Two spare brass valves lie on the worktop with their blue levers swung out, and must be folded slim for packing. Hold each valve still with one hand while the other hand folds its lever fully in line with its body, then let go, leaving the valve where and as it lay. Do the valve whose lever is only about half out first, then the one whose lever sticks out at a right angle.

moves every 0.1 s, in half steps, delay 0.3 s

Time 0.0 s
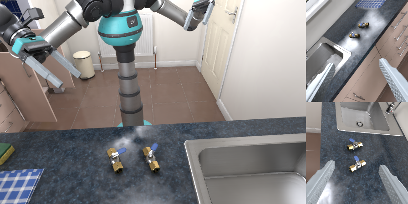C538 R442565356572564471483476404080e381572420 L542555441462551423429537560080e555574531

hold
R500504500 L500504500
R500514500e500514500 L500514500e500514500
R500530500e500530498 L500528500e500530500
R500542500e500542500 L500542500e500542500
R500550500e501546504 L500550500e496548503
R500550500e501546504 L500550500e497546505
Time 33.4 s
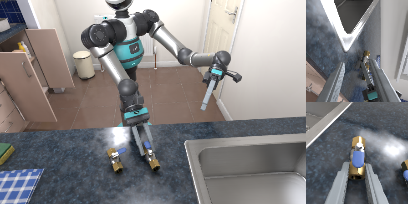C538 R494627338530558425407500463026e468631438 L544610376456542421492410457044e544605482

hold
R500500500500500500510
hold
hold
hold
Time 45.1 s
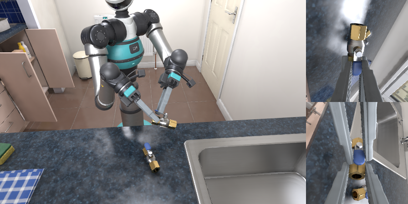C538 R502612361568558456512431428026e440632420 L503608366464551422537431438021e525612471

hold
L503492510498500500506
L509484521
R495498497500504498500 L517478538
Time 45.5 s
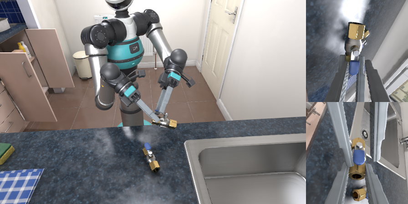C538 R502612361568557455511431429026e440633421 L503607366465550421538431439028e524612471

R491496493503508494500 L521474548
R482494488507514489500 L516476542
R474494483510522486500 L510484527
R467494478514526484500 L504492514
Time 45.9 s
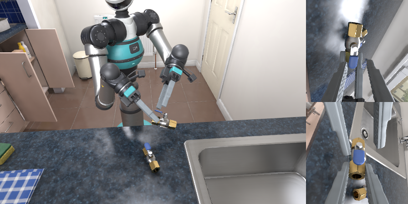C538 R502612361568557454510431428026e440633421 L505603371465549420539430440034e527613473

R464494477516528482500
R464492477515530480500
R464492477513530480500
R464492477514530482500
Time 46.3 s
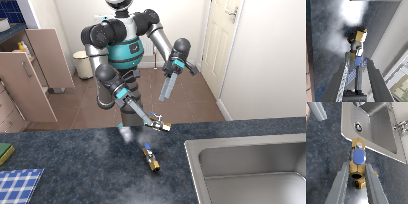C538 R497611358567555449493436423026e441634424 L507600377465549420539430440034e530613476

R464494477516528482500
R464494477515528480500
R464494477513528480500
R464492477514530482500
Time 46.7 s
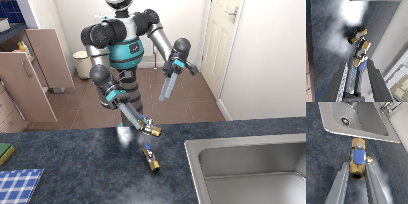C538 R488610352561551440465450421026e445635426 L507600377465549420539430440034e530613476

R463492477516530482500e513496494
R463494479515528480500
R463498479514528482500 L500500500
R465500479514530482500
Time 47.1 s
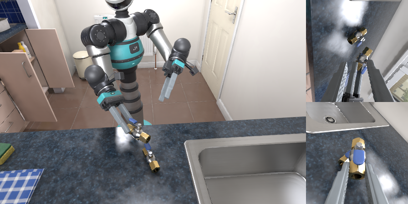C538 R481609348556550434444463425026e449634427 L507600377465549420539430440034e530613476

R465504479516530482500
R463512479515528480500
R465522479514526482500
R472540484510522486500
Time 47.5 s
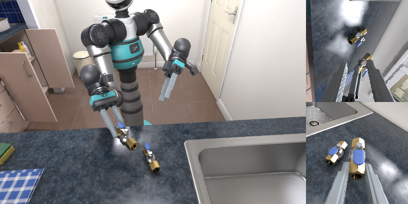C538 R472608342546551428423483439026e452633426 L507600377465549420539430440034e530613476

R483558490507516491500e499516538
R491566495
R496562499500502498500
R498544500
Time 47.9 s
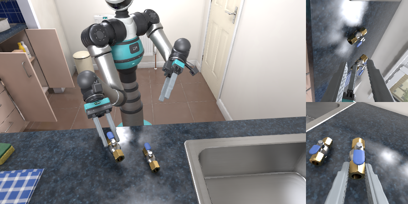C538 R465615338540553425412499453026e456632427 L507600376465549420539430440034e530613476

R500526502
R500510502
hold
hold
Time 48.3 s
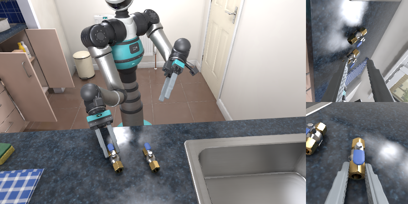C538 R464627338539553425411500454026e455636436 L507600377465549420539430440034e530613476

R500504500502500502510
hold
hold
hold
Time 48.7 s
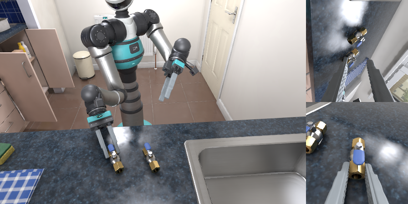C538 R465627338539552424411500454026e455636437 L507600377465549420539430440034e530613476

R500498502500500500512 L500500500502500500540
R497494508 L500500500502500500540
R490488517500500500536 L500500500500500500540
R482474531 L500500500500500500536
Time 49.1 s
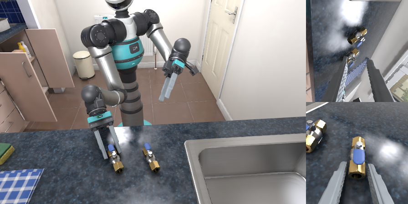C538 R464628338538553425411500454040e455636437 L507600377465550421539430440034e530613476

R477458541
R483434537e492494469
R489416524e494484438
R493416511e498474426 L500500500
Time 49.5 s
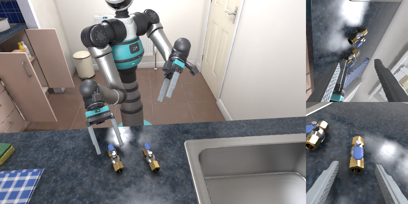C538 R462625342538553424411500455065e454636438 L507600377465550421539431439062e530613476

R497426506e500468429
R499446504
R498468502
R500486500
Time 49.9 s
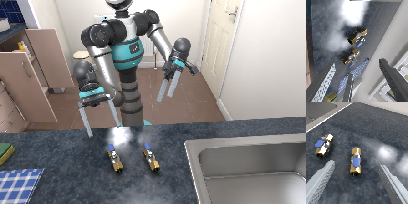C538 R459607348538553424411500455080e453634427 L507600377465550421539431439080e530613476

R500496500
hold
hold
hold
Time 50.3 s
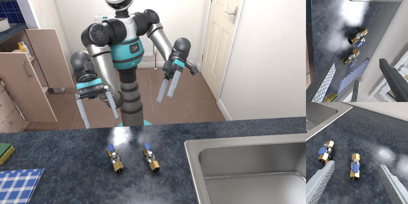C538 R459601348538553424411500455080e453629420 L507600377465550421539431439080e530613476

hold
hold
hold
hold
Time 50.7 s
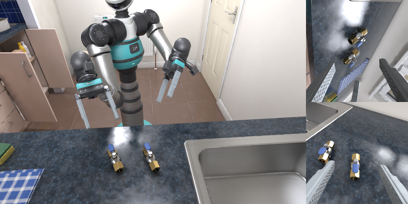C538 R459601348538553424411500455080e453629419 L507600377465550421539431439080e530613476

hold
hold
hold
hold
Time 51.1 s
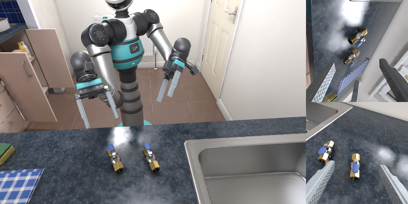C538 R459601348538553424411500455080e453629420 L507600377465550421539431439080e530613476

done
